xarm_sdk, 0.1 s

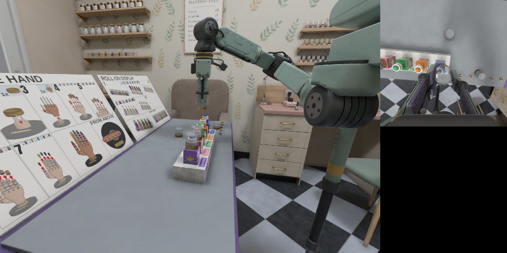R 598 -156 175, 1 -1 -100, 10 -100 1, 31. Base. Camera 497 505 263, 21 -94 -28, -97 -22 1
arm.set_servo_cartesian([597.7, -155.7, 174.9, 179.4, -0.7, 5.6])
arm.set_gripper_position(223)
base.move(0.0, 0.0, 0.0)

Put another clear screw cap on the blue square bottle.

arm.set_servo_cartesian([583.6, -146.2, 166.9, 180.1, 0.0, 15.6])
arm.set_gripper_position(0)
